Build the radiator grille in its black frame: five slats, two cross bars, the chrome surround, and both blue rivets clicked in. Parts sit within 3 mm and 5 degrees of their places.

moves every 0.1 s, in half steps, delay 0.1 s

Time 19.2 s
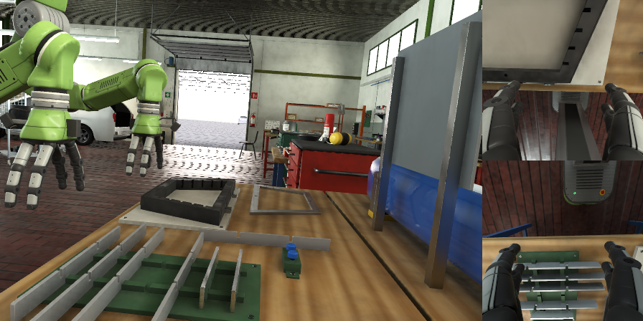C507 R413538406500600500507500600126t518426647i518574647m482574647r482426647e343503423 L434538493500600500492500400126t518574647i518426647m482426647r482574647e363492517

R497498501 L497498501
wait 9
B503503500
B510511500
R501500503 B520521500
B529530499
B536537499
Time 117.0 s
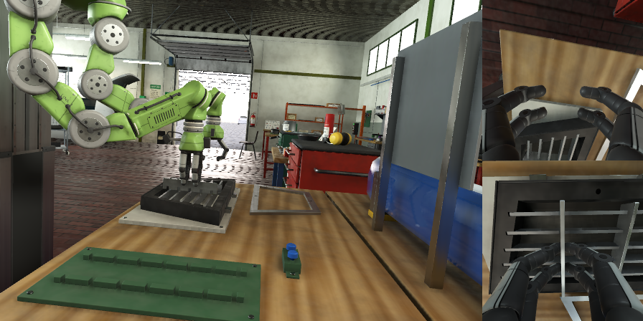C507 R464549511500600501506499600000t519493646i518509646m482508647r482492646e401513473 L471545609500600500600500507046t518531631i518469631m482469631r482531631e407500570

R497508496
R497510496
R499514497
R498520499
R498520499
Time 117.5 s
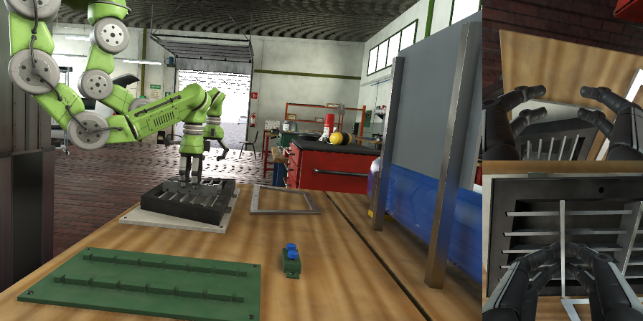C507 R464552510500600501506499600000t519493646i518509646m482508647r482492646e401514473 L471545609500600500600500507046t518531631i518469631m482469631r482531631e407500570

R498516499
R496512498
R496508498
hold
hold
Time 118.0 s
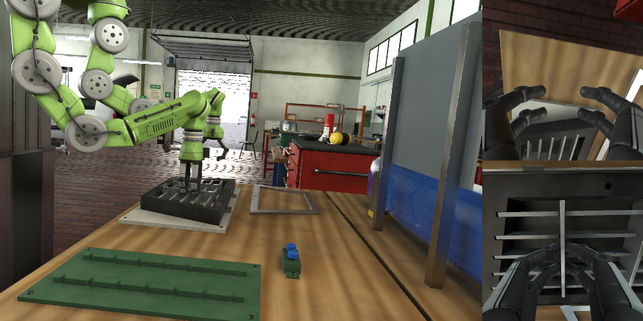C507 R464556511500600501506499600000t519493646i518509646m482508647r482492646e400516472 L471545609500600500600500507046t518531631i518469631m482469631r482531631e407500570

hold
R499498497t500510496i500486494m500484493r500515494 L505500491
R499496497t500503499i500495498m500494498r500505498 L514502482
Rt500499500i500501500m500501500r500499500 L533504463500502500500
R498496499i500501500m500501500 L552506444500506500500
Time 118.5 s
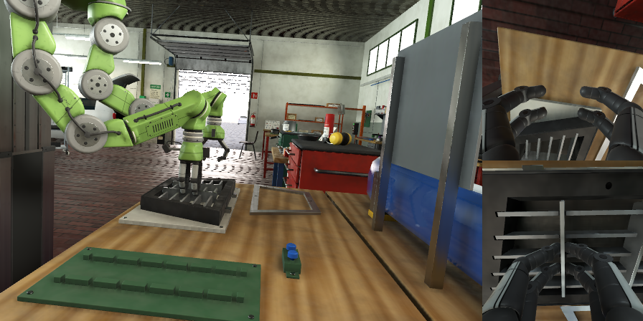C507 R464556511501600501506499600002t519492646i518510646m482509647r482491647e400516472 L474545606500600500600500507046t518531631i518469631m482469631r482531631e409500570

R498492499t500499499i500502499m500502499r500499499 L565508432500506500500
R499484497t500498499m500502499r500498499 L569510425500506500500
R501474494t500494500i500506500m500506500r500493500 L570510424501506498500
R504466488498502499500t500488501i500511501m500511500r500488500 L570508426499506497500
R518474466496506498500t500484501i500516501m500515500r500484500 L570508426499508497500
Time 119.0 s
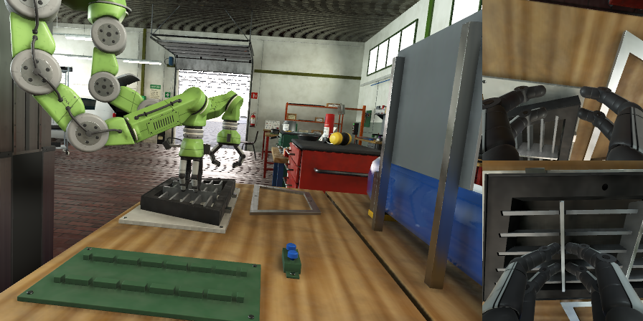C507 R465551510501600501506499600012t519486646i518514646m482514647r482486646e401514473 L492549588499600501600501501046t518531631i518469631m482469631r482531631e421499566

R534486443497510496500t500487501m500513500r500487500 L568508427499508497500
R546496425496512495500t500493500 L566508431499506497500
R555498416495514493500e517484480 L561508435499506497500e530494491
R557500413495514493500t500499500 L552510444e544486480
R556498412495514493500 L542512454501504498500
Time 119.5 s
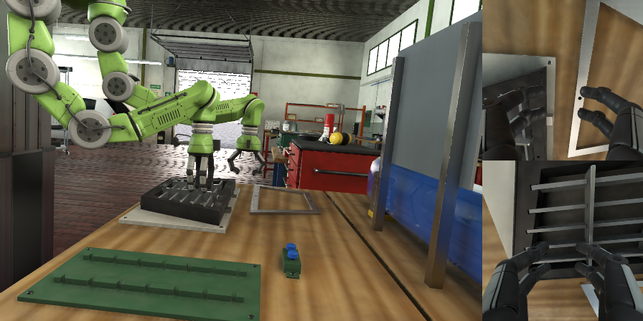C507 R477549492505600498517502599041t519472647i518528646m482529647r482472646e406511468 L510552569499600500600501494046t518531631i518469631m482469631r482531631e435496561

R556498412494516490500 L529522466
R557496413494516490500 L520532479499502497500
R557498413494516490500 L510540489
R557498413496516491500 L503540495
R557498413496514491500 L499536497
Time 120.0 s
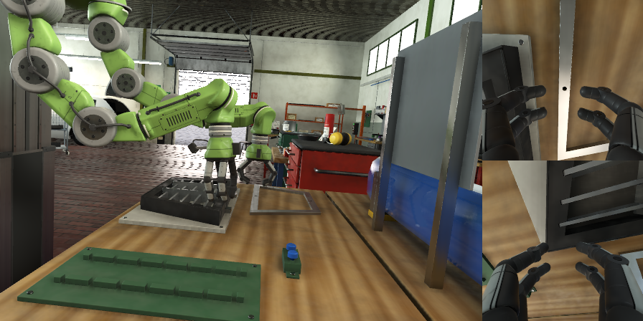C507 R493549468511599492531504595041t519471647i518529646m482529647r482471646e414510462 L517560562499600500600501493046t518531631i518469631m482469631r482531631e440495558

R558498411495514488500 L498528499
R558498411495514488500 L496518500
R557498413497516489500 L496506500
R556498414497516489500
R556498414497514489500 L497498501
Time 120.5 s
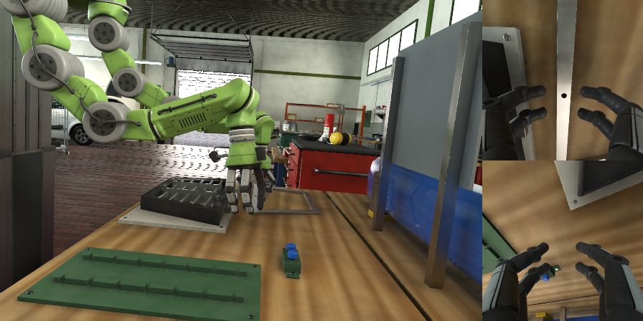C507 R509549444517598487544504589041t519471647i518529646m482529647r482471646e424505454 L517566562500600500600500493046t518531631i518469631m482469631r482531631e440496558

R556498414497514489500
R555498416497514489500
R553498421497514489500
R548496430497512489500
R540496442497510489500
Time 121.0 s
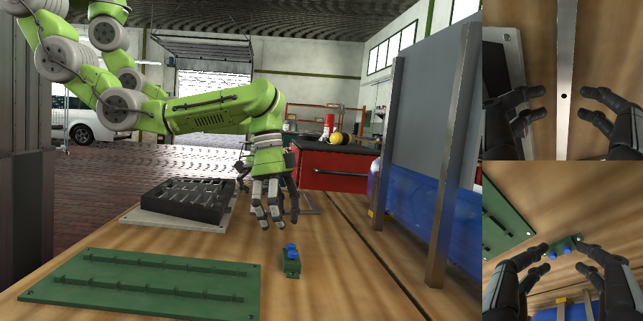C507 R525549421523596482556502583041t519471647i518529646m482529647r482471646e435496445 L517566562500600500600500493046t518531631i518469631m482469631r482531631e440496559

R530498452497508492500
R522500466499506493500
R515504476
R507516488499502497500
R503522495
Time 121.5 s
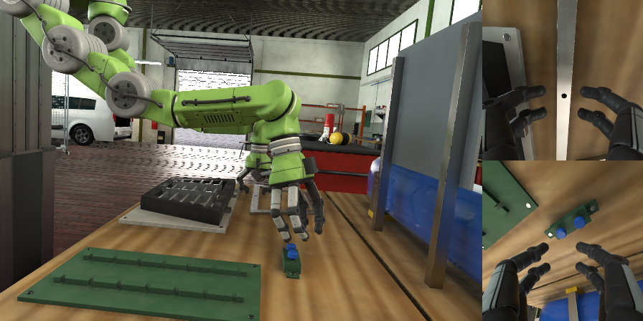C507 R532550410526594479561500579041t519471647i518529646m482529647r482471646e440490441 L517566562500600500600500493046t518531631i518469631m482469631r482531631e440496558

R500520500
R497510501
R496506503
R497500501
hold
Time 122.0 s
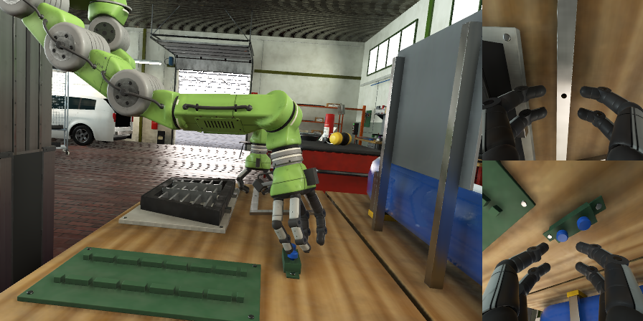C507 R533555410527594479561500579041t519471647i518529646m482529647r482471646e441490441 L517566562500600500600500493046t518531631i518469631m482469631r482531631e440496558

hold
hold
hold
R496496503 L497500501
R495496504 L496500503
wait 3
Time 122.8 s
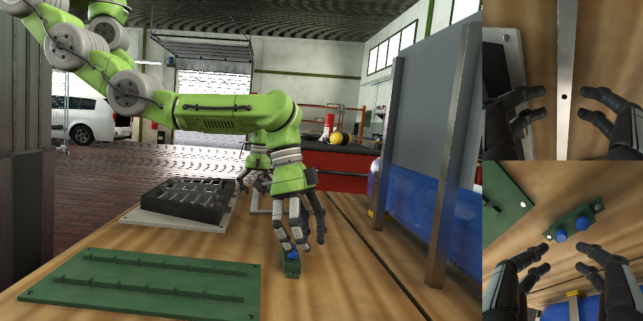C507 R533554410527594479561500579041t519471647i518529646m482529647r482471646e440490441 L517566562500600500600500493046t518531631i518469631m482469631r482531631e440496559

Rt500498501i500503501m500502501r500498501
Rt500487503i500513503m500513503r500487503
Rt500472503i500529503m500529503r500471503
Rt500465500i500538500m500538500r500462500
Rt500470497i500532497m500532497r500468497
Rt500482496
Rt500491498
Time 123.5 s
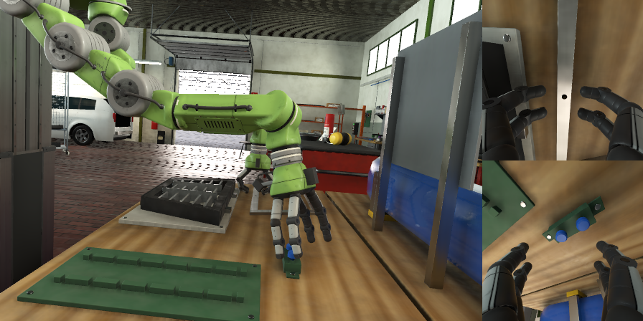C507 R533554410527594479561500579123t519431648i518570648m482570648r482430648e440490441 L517566562500600500600500493046t518531631i518469631m482469631r482531631e440496559

hold
Rt500499500
Rt500513500i500495500m500495500r500505500 L498500499t500496500i500505500m500505500r500495500
Ri500489500m500489500r500511500 L498504499
Rt500511499i500489499m500490499r500511499 L498510499t500494500i500505500m500505500r500495500
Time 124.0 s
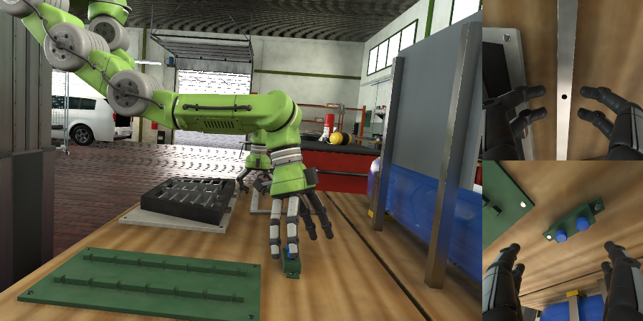C507 R533554410527594479561500579121t519433647i518570647m482570648r482430647e440490441 L517566562500600500600500493042t518529631i518471631m482471631r482529631e440496559

R497500501t500507499i500490499m500491499r500510499 L500518500i500505500m500505500r500495500
R497502501t500506499i500489499m500490499r500510499 L500520500t500497500i500505500m500505500r500495500
R497504501t500505500i500488500m500489500r500512500 L498514499t500498500i500505500m500505500r500495500
R496506500t500505500i500487500m500488500r500513500 L497506501t500498500i500505500m500505500r500495500
R496508500t500506500i500487496m500488498r500513496 Lt500497500i500505500m500505500r500495500
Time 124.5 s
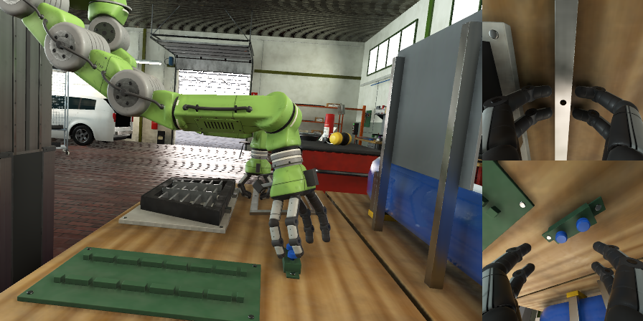C507 R533555410527594479561500579091t519445646i518552646m482553647r482448646e440490441 L518571562500600500600500493029t518523631i518479631m482479631r482521631e441496559

R496508500t500507500i500488491m500488494r500512491 Lt500496500i500505500m500505500r500495500
R497508501t500508500i500487485m500487487r500513485 Lt500496500i500505500m500505500r500495500
R497508501t500508497i500489488m500488486r500512488 Lt500496500i500500499m500500499r500500499
R497506501t500509493i500489493m500489490r500511493 Lt500496500m500499500
R497504501t500509490i500497498m500492496r500503498 Lt500497498i500508497m500508497r500492497
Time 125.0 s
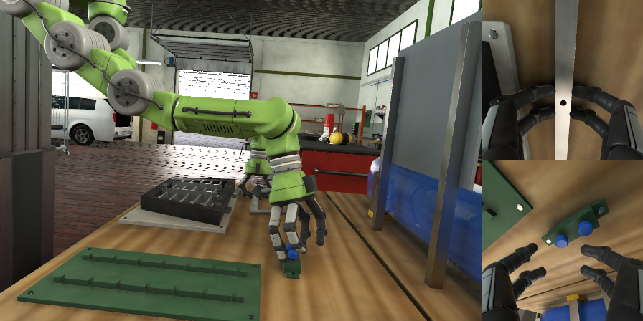C507 R533558410527594479561500579058t519457645i518531632m482532633r482470632e441489441 L518571562500600500600500493021t518519631i518482631m482482631r482519631e441497559

R497502501t500512488i500496500m500497499r500504500 Lt500490494i500520489m500520489r500480490
R496500503t500511491m500497500 Lt500483488i500529480m500529480r500472481
Rt500508495 Lt500481487i500530478m500530478r500470478
Rt500502502i500496499m500496499r500504499 L497496501t500482488r500470479
R496498500t500503501i500485494m500485494r500514494 L497492501
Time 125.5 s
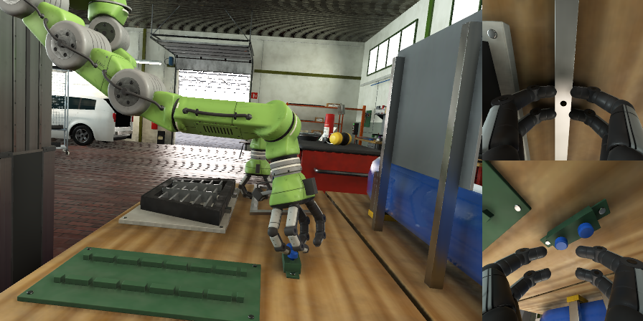C507 R533559410527594479561500579037t519473631i518526631m482526631r482475631e441489441 L518571562500600500600500493018t518517630i518484630m482484630r482517630e441497559

Rt500498499i500500499m500499500r500499500 L498480499
Rt500503497i500503501r500497501 L498464499
Rt500502499i500508503m500508503r500493503 L497452501
Rm500504501r500497501 L497448501
L498446499
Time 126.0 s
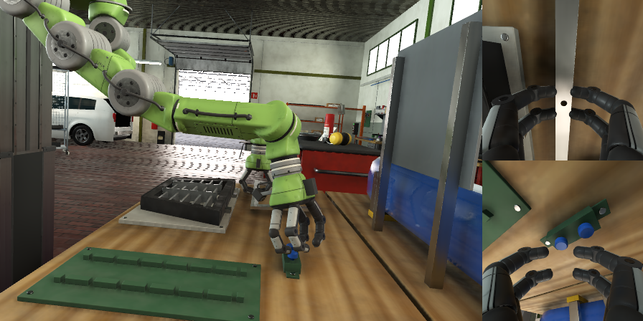C507 R533559410527594479561500579033t519475631i518524630m482524630r482476631e441490441 L517564562499600500600501493017t518517631i518484630m482484630r482518631e440496559

L498448499
L500454500
L499464502
L497474501
L497484501
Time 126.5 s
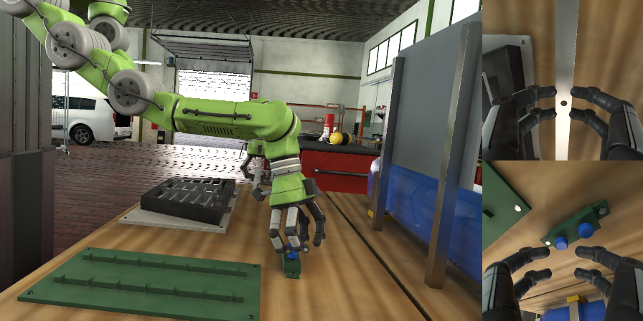C507 R533559410527594479561500579034t519475631i518525631m482525631r482475631e441490441 L518553562499600500600501493017t518517631i518484630m482484630r482518631e440493559

hold
Lt500481486i500529479m500529479r500469477
hold
L496496500499500497500
hold
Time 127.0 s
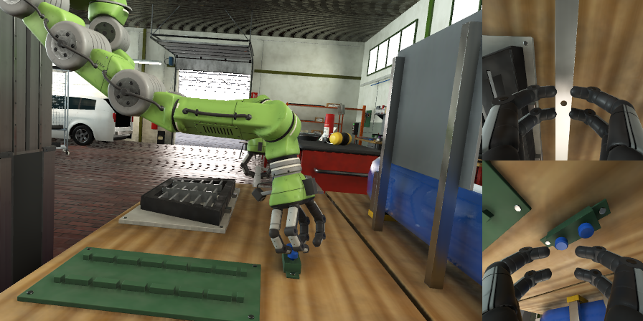C507 R533559410527594479561500579034t519475631i518525631m482525631r482475631e441490441 L518551562499600500600501493017t518517631i518484630m482484630r482518631e440493559

hold
L496496498499496497500
L496496495499492497500
L493496492501482498500
L490496488501470498500
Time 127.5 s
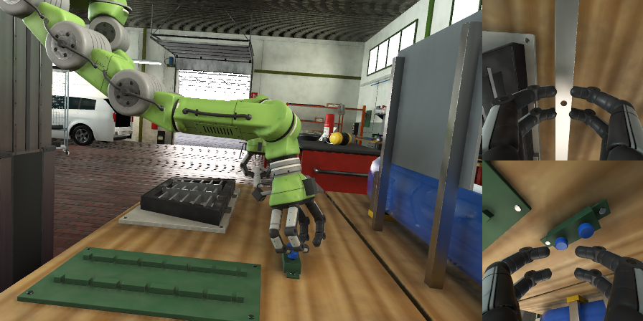C507 R533559410527594479561500579034t519475631i518525631m482525631r482475631e441490441 L517551561500600500600500500017t518517631i518484630m482484630r482518631e440493558

L488496485501464498500
L486496484499464497500
L486496484499464497500
L486496484500462500500
L486496484500462500500
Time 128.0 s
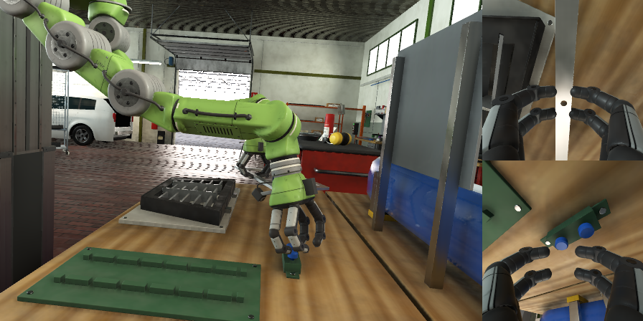C507 R533559410527594479561500579034t519475631i518525631m482525631r482475631e441490441 L514551557500600500594500534017t518517631i518484630m482484630r482518631e437496556

L486498484501462498500
L486498484501464498500
L486496484501464498500
L485496485500462500500
L485496485500462500500
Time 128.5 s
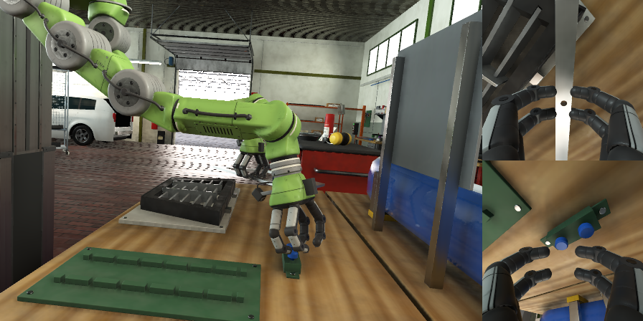C507 R533559410527594479561500579034t519475631i518525631m482525631r482475631e441490441 L511551553499600500576501565017t518517631i518484630m482484630r482518631e434499555

L488496485501464498500
L488496485501464498500
L486496484501464498500
L486496484501462498500
L486496484502462501500
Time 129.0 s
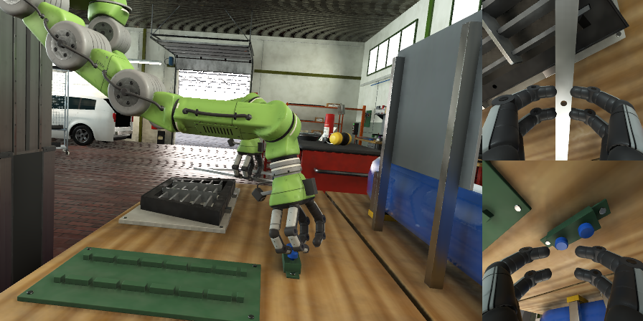C507 R533559410527594479561500579034t519475631i518525631m482525631r482475631e441490441 L508551548500600499548501588017t518517631i518484630m482484630r482518631e431501553

L488496485502464501500
L488498485501464498500
L486498484503462499500
L485498485502462501500
L488494485502464501500
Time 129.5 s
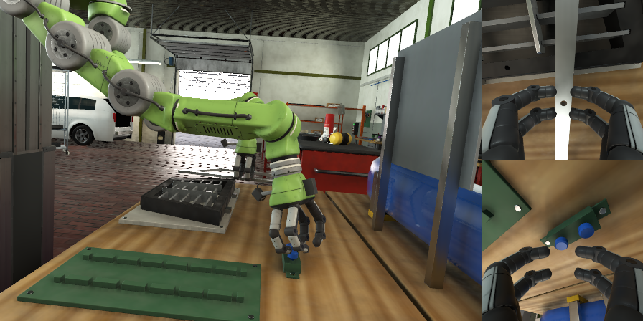C507 R533559410527594479561500579034t519475631i518525631m482525631r482475631e441490441 L505551544499600500514500599017t518517631i518484630m482484630r482518630e429503551

L486496484502464501500
L486496484503462499500
L485498485503462499500
L487496486502464501500t500481485i500529480m500529480
L486498484502464501500
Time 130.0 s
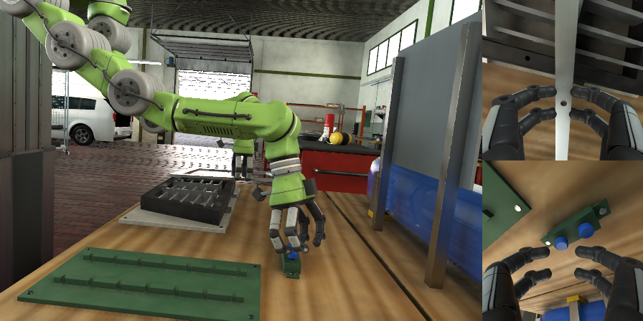C507 R533559410527594479561500579034t519475631i518525631m482525631r482475631e441490441 L502551539499600500479500598017t518517630i518484630m482484630r482518631e427505550

L486496484502462501500
L488498485502462501500
L488496485502462501500
L486496484502464501500
L486496484502464501500
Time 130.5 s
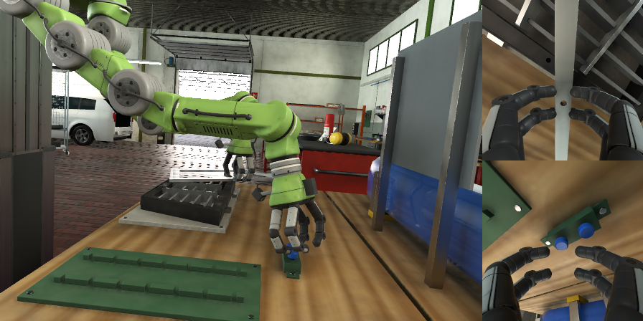C507 R533559410527594479561500579034t519475631i518525631m482525631r482475631e441490441 L499551535498600500445499584017t518517630i518484630m482484630r482517630e425507548

L488496485502462501500
L487498486502462501500
L486498484502464501500
L486498484502464501500
L487496486502462501500
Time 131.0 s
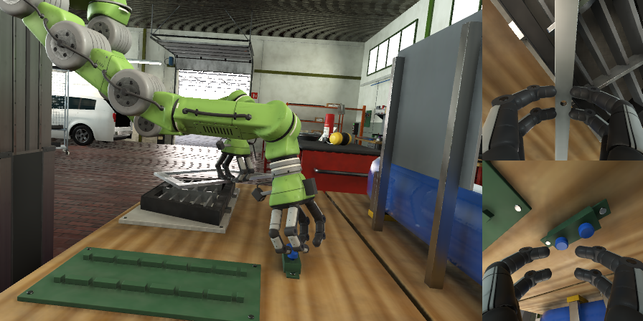C507 R533559410527594479561500579034t519475631i518525631m482525631r482475631e441490441 L496551530498600500419499559017t518517630i518484630m482484630r482517630e423508547

L487496486501462503500
L486498484501464503500
L488498485502464501500
L487498486502466501500
L489496487499470502500
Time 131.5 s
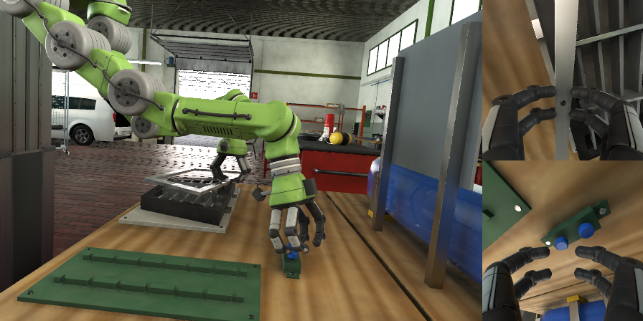C507 R533559410527594479561500579034t519475631i518525631m482525631r482475631e441489441 L493551526498600500404498528017t518517630i518484630m482484630r482517630e422510545

L489498490499474502500
L491498491502478501500
L494502495501484503500
L495506497501488503500
L496512498
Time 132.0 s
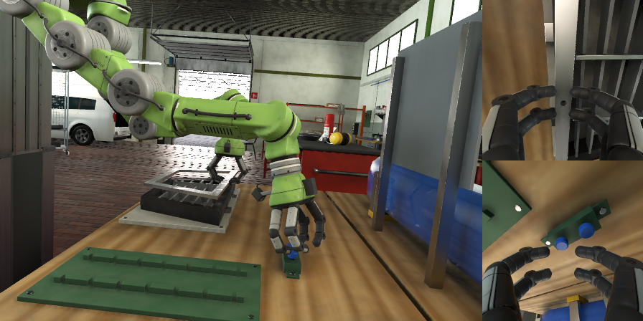C507 R533559410527594479561500579034t519475631i518525631m482525631r482475631e441489441 L491552524498600500400498509017t518517630i518484630m482484630r482517630e421511545

L496516498500498500500
L497514501
L497506501
L497500501499500502500
hold
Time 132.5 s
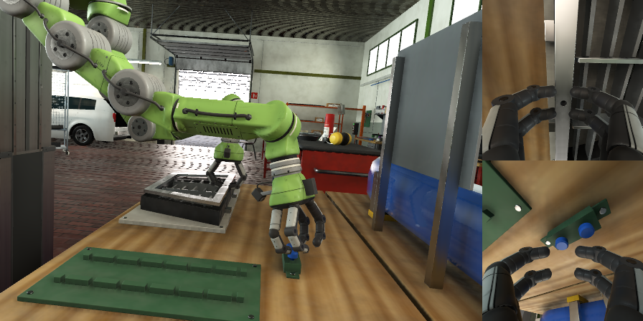C507 R533559410527594479561500579034t519475631i518525631m482525631r482475631e441490441 L491555523498600500400498508017t518517630i518484630m482484630r482517630e420512545

hold
L499502502500498500500
L499506502
L499508502500500500500
L499506502
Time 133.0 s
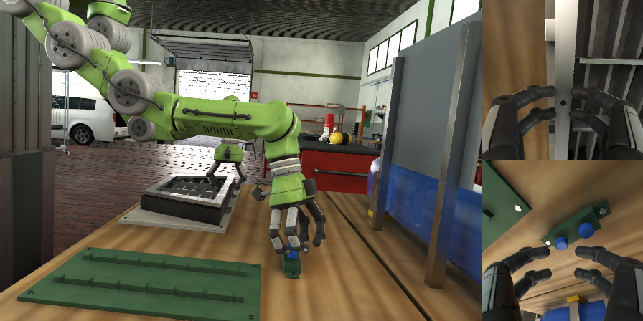C507 R533559410527594479561500579034t519475631i518525631m482525631r482475631e441489441 L491557523499600500400499507017t518517630i518484630m482484630r482517630e420513545

L495502502500500500500
L493500501
L493500501
L495498502
L496500503500500504500
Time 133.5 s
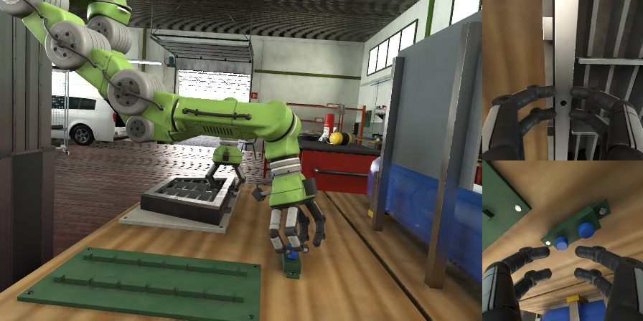C507 R533559410527594479561500579034t519475631i518525631m482525631r482475631e441489441 L490558523499600500400499507017t518517630i518484630m482484630r482517630e418513545

L497502501
hold
hold
R497500501t500507500i500495500m500495500r500505500 Lt500490493i500516492m500517491r500482490
R497504501 L497500501t500501500i500501500m500501500r500499500
R496510503i500495500m500495500r500505500 Li500499500m500499500r500501500
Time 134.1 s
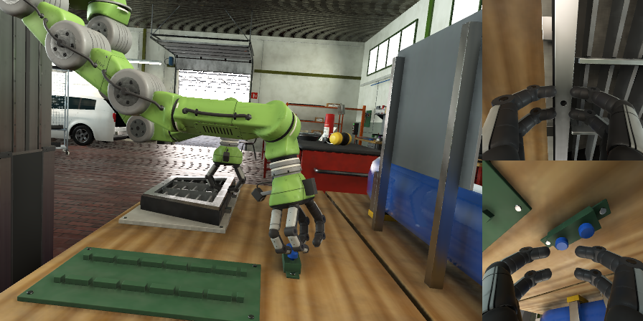C507 R533560410527594479561500579028t519479631i518523631m482523631r482477631e441489441 L490558523498600500400498507018t518517630i518484630m482484630r482517631e419513545

R496512503i500495500m500495500r500505500 L497498501t500501500r500501500
R496510503i500495500m500495500r500505500 L499494502t500501499i500498500m500498500r500501499
R497504501t500502499i500495500m500495500r500505500 L499484502500500500500t500502499i500498500m500498500r500502499
Rt500503500i500495500m500495500r500505500 L499464502t500508500i500492500m500492500r500508500
Rt500499500i500499500m500495500r500505500 L495452504t500509500i500489500m500489500r500509500
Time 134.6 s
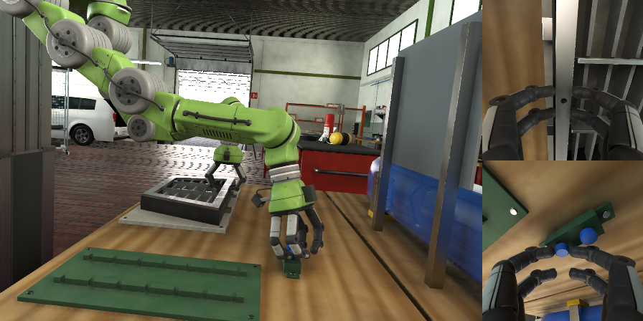C507 R533563410527594479561500579017t519483631i518516631m482515631r482485631e442489441 L490556523498600500400498507024t518521630i518481631m482481631r482520630e420512545

R495498502i500501500m500495500r500505500 L494448520t500507501i500491500m500491500
Rm500495500r500505500e504498500 L491456543t500503500e497470514
Rm500495500r500505500e504500500 L487472572e483468527
Rm500495500r500505500e504500500 L483486597e475476534
Rt500502499i500499499m500499499r500501499e506498501 L482494608e474480536
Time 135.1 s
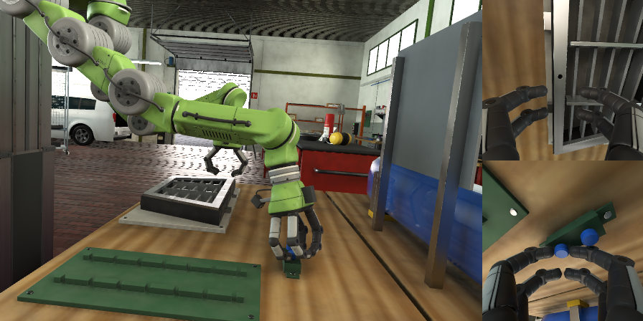C507 R533563410527594479561500579019t519482631i518517631m482508631r482492631e441490441 L488545535498600500400498507042t518529630i518471631m482471631r482529631e416506550

Rt500506498i500493497m500496497r500505497 L481498610e479484536
Rt500509496i500488494m500491494r500509494e504490500 L481500610e481490531
R497498501t500510496i500486493m500488493r500511493 L481500610e488496532
R497494501m500489494e504498500 L480500607e491496529
R497486501r500511494e503498499 L483498606e496492529
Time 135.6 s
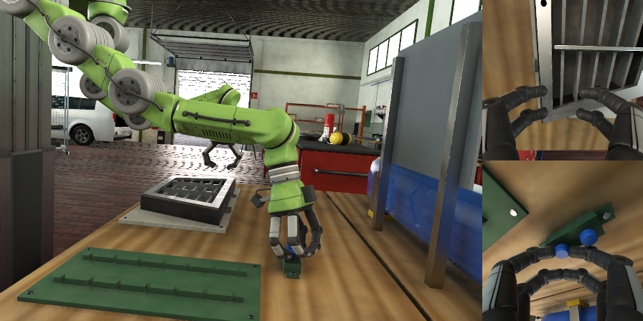C507 R532563410527594479561500579014t519485630i518515630m482506629r482494629e441489441 L484545565498600499400498507042t518529630i518471631m482471631r482529631e411504559

R497474501 L481500601
R497462501t500509495r500511493 L483500593
R495456502 L486500578
R496458500 L488498561
R497472501 L491498543
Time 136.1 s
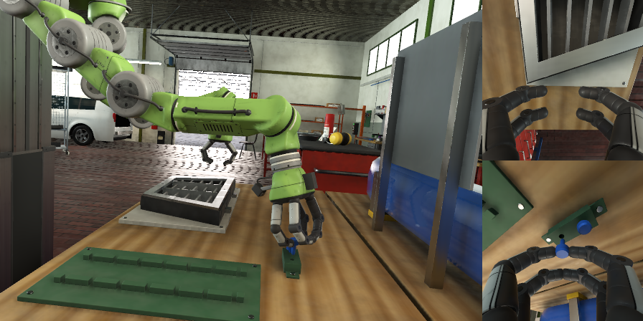C507 R532554410527594479561500579014t519485630i518515630m482506630r482494630e440491441 L480545589498600499400498507042t518529630i518471631m482471631r482529631e410502566

R498482499 L494498529
L497498514
L497498505
R498498499
L497498501
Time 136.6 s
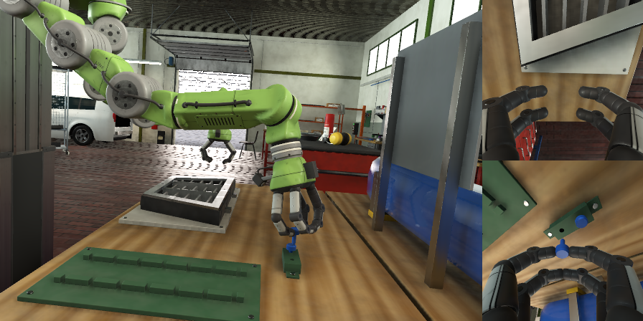C507 R532552410527594479561500579014t519485630i518515630m482506630r482494630e440491441 L479545595498600500400498507042t518529630i518471631m482471631r482529631e411502567

hold
hold
R497490501e503510499
R496482503e502510501
R494472508
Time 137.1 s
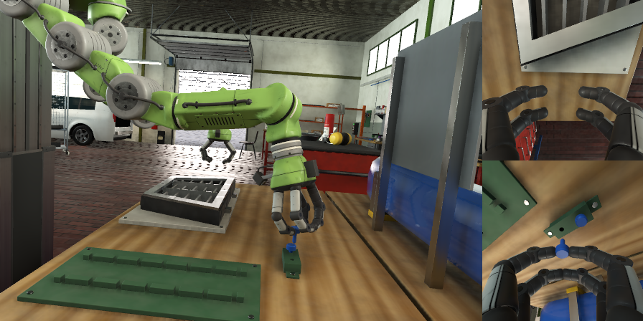C507 R532550410527594479561500579014t519485630i518515630m482506630r482494630e440493441 L479545595498600500400498507042t518529630i518471631m482471631r482529631e411503567

R492466519500498500500
R479480548500492500500
R471490577500486500500
R465498597499484502500
R463498605499482502500
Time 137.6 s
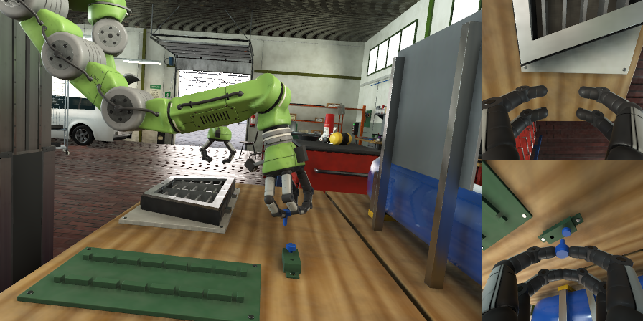C507 R527545426529594481554500584014t519485630i518515630m482506630r482494630e434501449 L479545595498600500400498507042t518529630i518471631m482471631r482529631e411503567

R462500607500482500500
R463500605500482500500
R462500607501482503500
R462500607501482503500
R463500605501482503500
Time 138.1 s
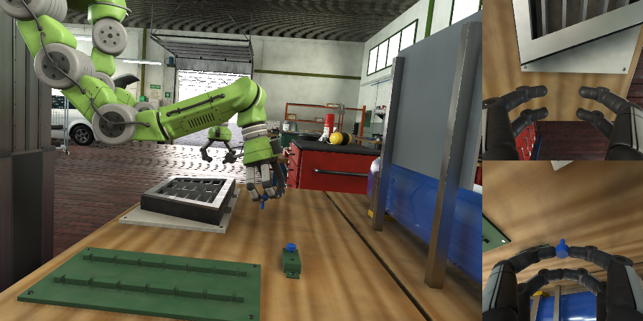C507 R518545455531594486539501592014t519485630i518515630m482506630r482494630e424509460 L479545595498600500400498507042t518529630i518471631m482471631r482529631e411503567

R463500605499480502500
R463500605500480500500
R463500605502482501500
R463500605502482501500
R463498605502482501500
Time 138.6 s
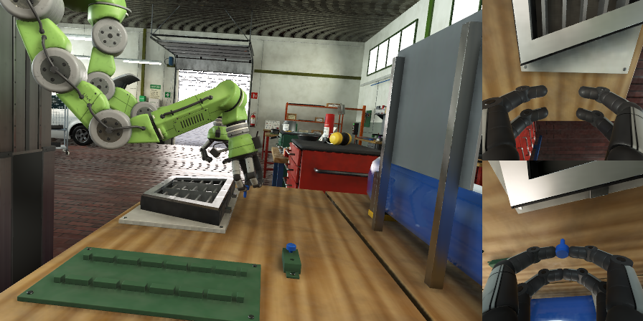C507 R508545484533594491522502597014t519485630i518515630m482506630r482494630e417512469 L479545595498600500400498507042t518529630i518471631m482471631r482529631e411503567

R462500602501482503500
R463498600499482502500
R465498597500484500500
R469498590502484501500
R472500575502486501500
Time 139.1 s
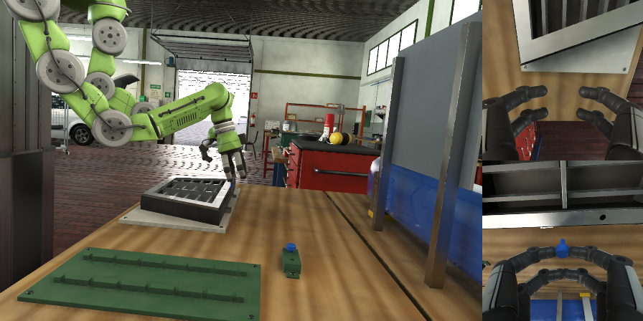C507 R499545512533594495507502600014t519485630i518515630m482506630r482494630e414511479 L479545595498600500400498507042t518529630i518471631m482471631r482529631e411503567

R477500560502488501500
R481500544502492501500i500487494
R486500531502494501500
R491506518
R495512509
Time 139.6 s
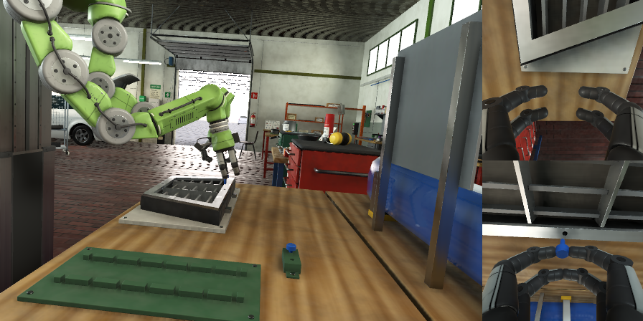C507 R495546524532595498500502600014t519485630i518515630m482506630r482494630e413510483 L479545595498600500400498507042t518529630i518471631m482471631r482529631e411503567

R496512503501498498500
R496508498
hold
hold
hold
hold
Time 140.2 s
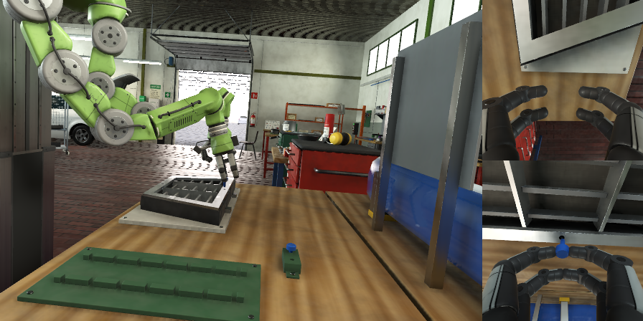C507 R495548524533594499499502600014t519485630i518515630m482506630r482494630e413511483 L479545595498600500400498507042t518529630i518471631m482471631r482529631e411503567

hold
R499500497
R500500496
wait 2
R496498498
hold
R498502499
R498504499
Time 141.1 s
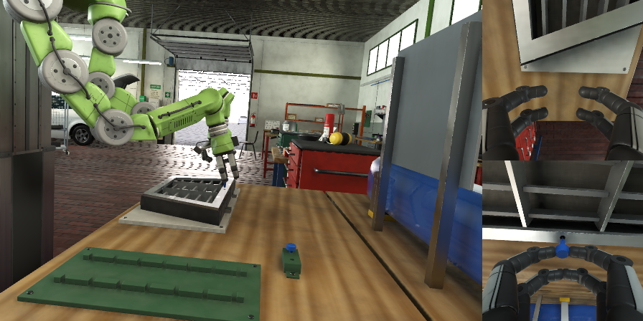C507 R495549524533594499499502600014t519485630i518515630m482506630r482494630e413511483 L479545595498600500400498507042t518529630i518471631m482471631r482529631e411503567

R499506497
R497508496
R497512496
R498514499
R498514499
